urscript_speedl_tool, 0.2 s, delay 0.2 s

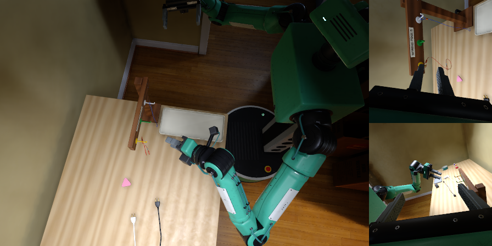R -8 698 619, -2 7 -100, -98 21 4, 110. L -42 835 211, -72 53 44, 46 84 -28, 26. Camera 1222, 0 95 32, 100 0 0

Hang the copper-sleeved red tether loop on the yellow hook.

halt
